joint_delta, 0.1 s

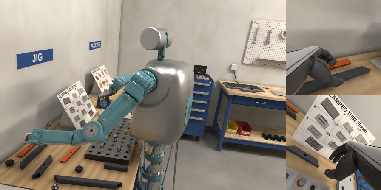R joints 68 37 -88 117 30 -79 79, 447 -109 152, 0 -1 -100, 100 9 0, 30, tips 15 24 124, 24 70 125, 7 70 125. L joints 28 35 -11 56 86 -44 -5, 571 363 70, 19 -68 -71, -96 -26 0, 46, tips 15 -16 125, 24 -78 125, 6 -77 125. Torso joints 430. Base. Camera -307 1139 733, 33 -89 -30, -92 -38 10

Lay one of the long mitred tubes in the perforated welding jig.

R500500500500500500500499t500499500i500500500m500500500 L509483506458512505456501t500500500i500500500m500500500 B500500500
